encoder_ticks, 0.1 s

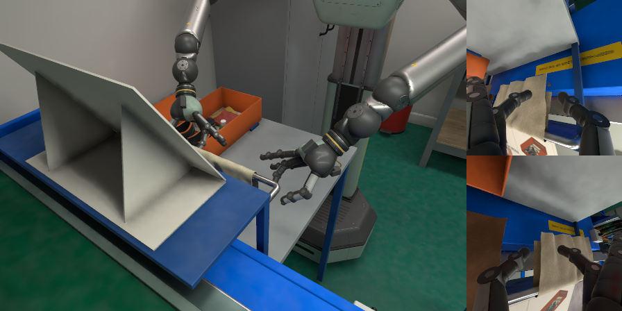R joints 82 38 -107 69 -17 5 -2, 793 -175 196, 60 47 -64, -61 79 0, 45, tips 0 -33 145, 23 103 129, 0 30 146, -23 101 130. L joints 81 34 -106 70 -17 1 0, 793 125 191, 61 -47 -64, 61 79 -1, 41, tips 0 31 145, 23 -98 133, 0 -28 146, -23 -101 131. Torso joints 887. Base. Camera 1274 372 711, -62 -49 -61, -59 80 -5
2985,2481,830,2836,1852,2109,2025,45,0,-33,145,23,103,129,0,30,146,-23,101,130,2970,2433,846,2841,1849,2055,2044,41,0,31,145,23,-98,133,0,-28,146,-23,-101,131,887,0,0,2048

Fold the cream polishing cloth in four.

2970,2457,829,2796,1861,2131,2014,39,0,-29,144,23,101,131,0,25,145,-23,101,129,2955,2406,844,2792,1860,2083,2030,39,0,30,144,23,-102,129,0,-28,147,-23,-103,129,887,0,0,2048
